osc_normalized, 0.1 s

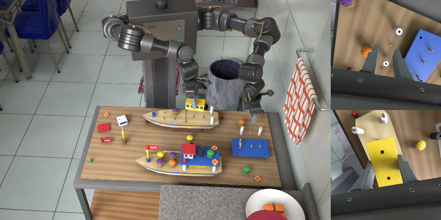R 487 95 172, 7 19 -98, 93 -36 0, 45. L 581 364 116, -2 16 -99, 99 -10 -3, 30. Base. Camera 1683 -233 1328, -71 11 -70, 16 99 -1

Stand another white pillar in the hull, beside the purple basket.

[-0.011, 0.035, -0.094, -0.004, 0.004, 0.056, 0.36, 0.042, 0.064, -0.040, 0.010, -0.016, 0.064, 0.46, 0.000, 0.000, 0.000]
